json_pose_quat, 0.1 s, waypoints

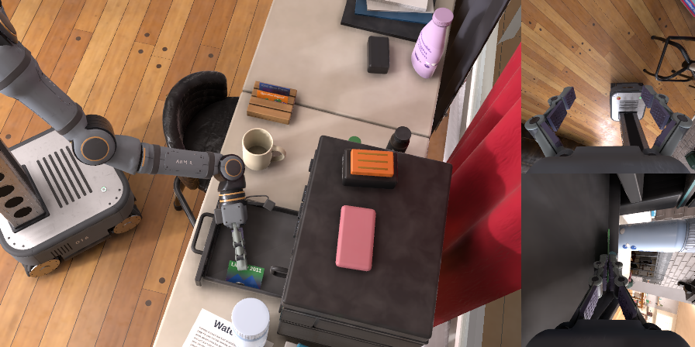R 341 -729 50, -33 -84 -43, -32 -32 89, 1. L 641 216 130, 0 0 -100, 0 -100 0, 106. Camera 122 -1111 1499, 24 35 -91, 85 -52 2
{"right": {"position": [0.341, -0.729, 0.050], "rotation": [0.533, 0.812, -0.231, -0.052], "gripper": 0.001}, "left": {"position": [0.641, 0.216, 0.130], "rotation": [0.001, -1.000, 0.000, 0.001], "gripper": 0.106}}

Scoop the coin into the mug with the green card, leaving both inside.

{"right": {"position": [0.342, -0.727, 0.055], "rotation": [0.550, 0.803, -0.224, -0.060], "gripper": 0.000}, "left": {"position": [0.641, 0.216, 0.129], "rotation": [0.000, -1.000, 0.000, 0.001]}}
